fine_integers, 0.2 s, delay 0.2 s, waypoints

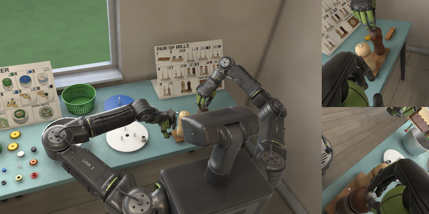R 513 -254 186, 0 0 -100, -26 96 0, 9, tips 15 35 124, 24 60 125, 6 59 124, -10 40 63, -21 39 57. L 371 -26 218, -28 -28 -92, -71 70 0, 13, tips 18 -27 107, 17 -67 108, 6 -44 74, -10 -40 66, -22 -39 59. Base. Camera -336 341 1079, 68 -29 -67, -34 -94 6
51322,-25403,18593,4187,-31122,9,908,1491,3511,12356,2371,5967,12502,567,5869,12432,-984,3976,6289,-2080,3911,5657,37059,-2588,21758,10724,-25458,2121,1295,1762,-2719,10653,1729,-6655,10760,616,-4373,7412,-964,-3989,6610,-2151,-3875,5949,0,0,0

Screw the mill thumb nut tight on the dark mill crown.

51283,-25430,18400,4061,-31106,54,0,1697,5150,11766,2190,4937,12232,579,5105,12158,-981,3981,5876,-2083,3968,5354,37001,-2609,21764,10771,-25445,2108,1280,1685,-2718,10574,1681,-6653,10751,611,-4376,7424,-972,-4076,6547,-2131,-3872,5945,-38,-3,1
